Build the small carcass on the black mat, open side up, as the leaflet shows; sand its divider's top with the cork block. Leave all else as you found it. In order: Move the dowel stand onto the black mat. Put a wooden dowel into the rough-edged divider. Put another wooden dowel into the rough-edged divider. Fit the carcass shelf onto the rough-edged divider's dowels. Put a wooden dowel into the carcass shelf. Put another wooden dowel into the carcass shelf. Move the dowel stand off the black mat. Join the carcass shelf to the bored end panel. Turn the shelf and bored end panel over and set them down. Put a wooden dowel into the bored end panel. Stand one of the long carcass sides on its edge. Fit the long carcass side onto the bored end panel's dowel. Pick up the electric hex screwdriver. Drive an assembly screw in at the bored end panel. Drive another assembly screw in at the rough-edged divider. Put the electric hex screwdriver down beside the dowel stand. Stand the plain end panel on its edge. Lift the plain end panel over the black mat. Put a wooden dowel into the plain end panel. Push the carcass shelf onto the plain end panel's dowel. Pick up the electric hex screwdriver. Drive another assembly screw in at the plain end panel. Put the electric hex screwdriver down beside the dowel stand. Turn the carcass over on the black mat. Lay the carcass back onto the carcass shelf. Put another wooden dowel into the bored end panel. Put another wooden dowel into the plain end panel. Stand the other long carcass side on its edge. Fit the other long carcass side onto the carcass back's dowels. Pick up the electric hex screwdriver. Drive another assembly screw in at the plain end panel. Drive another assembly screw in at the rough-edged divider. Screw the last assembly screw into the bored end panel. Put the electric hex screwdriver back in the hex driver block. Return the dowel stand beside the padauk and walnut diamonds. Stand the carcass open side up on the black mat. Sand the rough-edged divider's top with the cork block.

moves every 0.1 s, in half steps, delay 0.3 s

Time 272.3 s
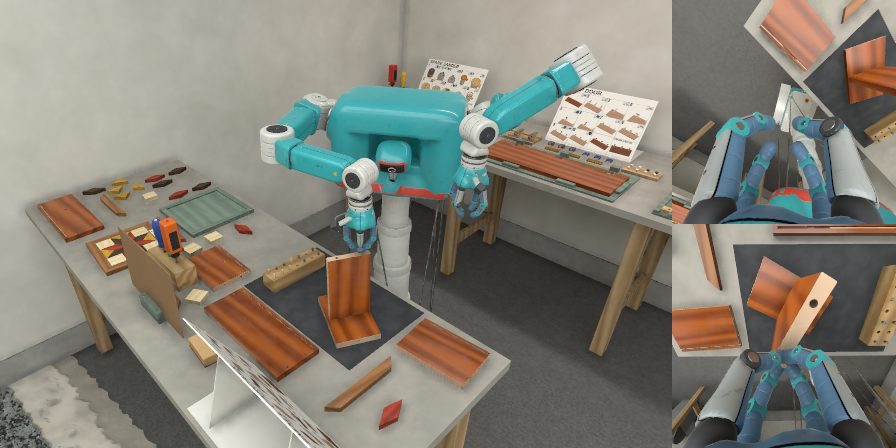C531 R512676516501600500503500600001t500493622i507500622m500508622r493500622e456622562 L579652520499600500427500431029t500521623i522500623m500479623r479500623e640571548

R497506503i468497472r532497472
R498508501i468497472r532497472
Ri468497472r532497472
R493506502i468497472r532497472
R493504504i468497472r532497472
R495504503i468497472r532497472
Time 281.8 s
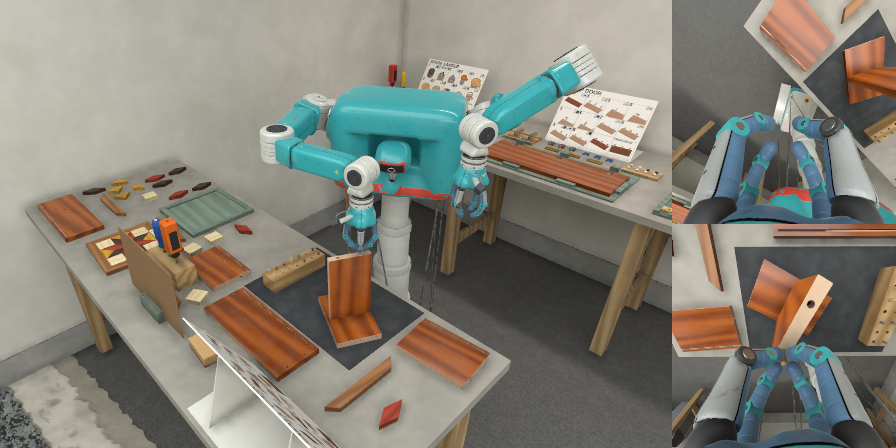C531 R512674516499600499503501600011t500489622i512500622m500513622r488500622e456621562 L579652519499600500427500431029t500521623i522500623m500479623r479500623e640571548

R501498504t500505500i495500500m500496500r505500500
R501500502t500505500i494500500m500495500r505500500
R501504502i494500499m500495500r506500500
R499512502m500495500r506500499
R500522500t500504498m500496499r504500498
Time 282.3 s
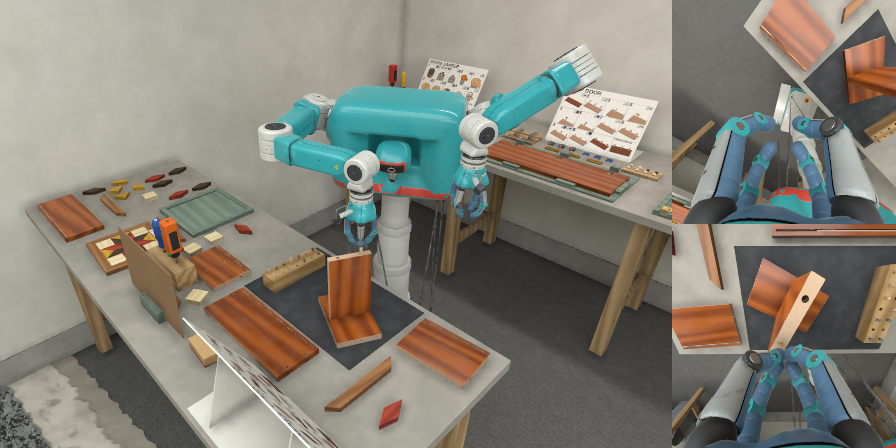C531 R512673517499600499503501600003t500493624i509500624m500510623r491500624e455621563 L579652519499600500427500431029t500521623i522500623m500479623r479500623e640571548

R500532500502500501500t500510494i485500492m500489493r513500492
R500538500t500518488i473500481m500477483r525500481
R499540502t500525481i463500468m500468471r535500469
R499540504i464500467m500468472r535500469
R501540504t500519487i469500475m500473479r530500477
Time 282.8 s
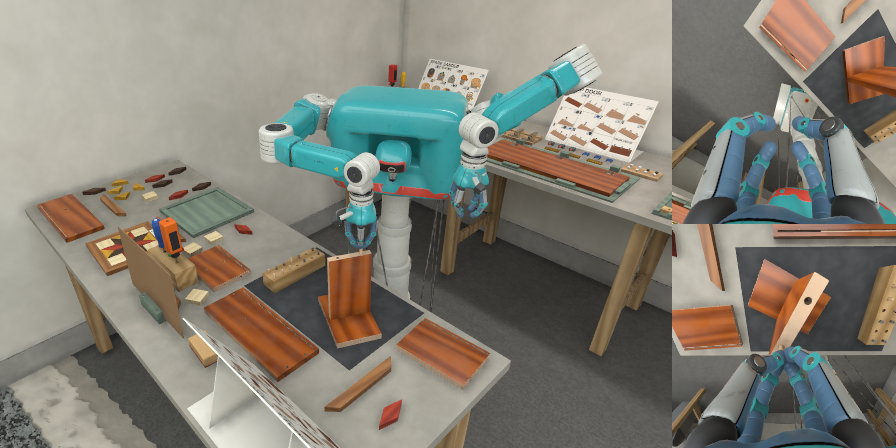C531 R512675516500600498503502600000t500497623i508500625m500507623r492500624e455622562 L579652520499600500427499431029t500521623i522500623m500479623r479500623e640571548

Rt500515491i474500481m500478485r525500483
Rt500511494i480500487m500484490r519500488
Rt500506497i486500492m500490494r513500493
Rt500505498i487500493m500492495r511500494
Ri487500493m500491495
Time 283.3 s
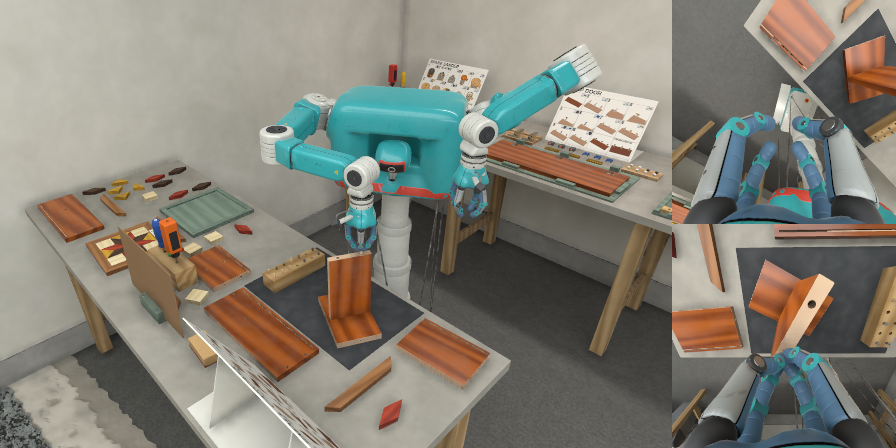C531 R512676516500600497503503600000t500499621i508500625m500508623r492500624e456623562 L579652520499600500427499431029t500521623i522500623m500479623r479500623e640571548

Rr512500494
R500538506t500506498i485500492m500489494r514500493
R500542506t500507497i484500491m500488493r515500492
R500546508t500508496i482500489m500486492r517500490
Rt500508496i481500489m500485492r518500490
R500542508
Rt500504499i487500493m500490495r510500495
Rr511500494
hold
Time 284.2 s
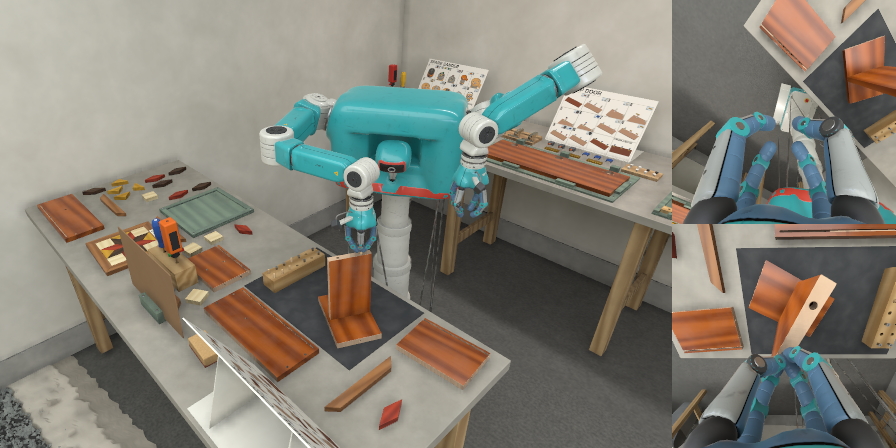C531 R512677516500600497503503600000t500500621i508500625m500508623r493500624e455623562 L579652520499600500427499431029t500521623i522500623m500479623r479500623e640571548

hold
R491502512502500501500t500502499i492500496m500494497r506500497
R480472522499500502500t500500501i499500500m500499500r501500500
R455490540t500499499i501500500m500502500r499500500
R436524562t500495500i504500499m500504500r498500499e419510533
R427550574t500485501i509500498m500511499r491500498e413518541
R427552574t500485501m500509499e415524548 Le502506501
